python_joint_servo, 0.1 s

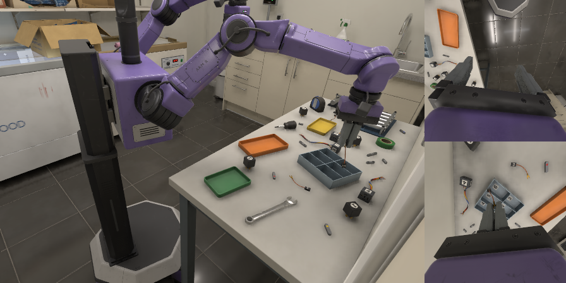R joints 141 11 -47 67 49 -94 -63, 490 -566 147, 0 0 -100, -69 73 0, 7. L joints 143 -6 76 52 91 138 -172, 418 -73 326, 0 0 -100, 0 100 0, 94. Torso joints 620. Base. Camera -144 -879 489, 45 72 -53, 87 -49 5
right.servo_j([2.468, 0.190, -0.819, 1.168, 0.862, -1.647, -1.106])
right.gripper.move(0.007)
left.servo_j([2.497, -0.106, 1.320, 0.906, 1.593, 2.410, -3.011])
left.gripper.move(0.094)
torso.move(0.620)
base.move(0.000, 0.000, 0.000)

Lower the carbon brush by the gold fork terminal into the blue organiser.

right.servo_j([2.454, 0.155, -0.739, 1.146, 0.855, -1.663, -1.214])
right.gripper.move(0.005)
left.servo_j([2.496, -0.104, 1.322, 0.910, 1.594, 2.406, -3.006])
